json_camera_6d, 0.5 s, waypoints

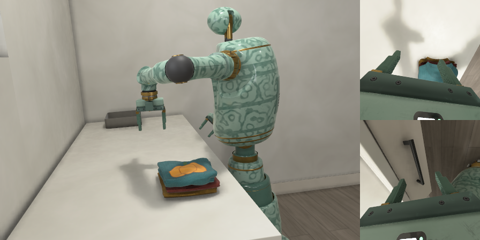R 168 77 2054, -64 76 -12, 72 65 25, 72. L -117 30 1299, 6 97 21, 100 -6 -2, 91. Base. Camera 1282, -6 -97 -22
{"right": {"position": [0.168, 0.077, 2.054], "rotation": [-0.265, -0.075, 0.961, 0.722, 0.646, 0.249], "gripper": 0.072}, "left": {"position": [-0.117, 0.030, 1.299], "rotation": [0.009, -0.214, 0.977, 0.998, -0.061, -0.023], "gripper": 0.091}, "base": [0.000, 0.000, 0.000]}

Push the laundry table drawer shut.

{"right": {"position": [0.206, 0.036, 2.063], "rotation": [-0.262, -0.069, 0.963, 0.720, 0.650, 0.243], "gripper": 0.110}, "left": {"position": [-0.118, 0.030, 1.299], "rotation": [0.009, -0.214, 0.977, 0.998, -0.061, -0.023], "gripper": 0.110}, "base": [0.000, 0.000, 0.000]}
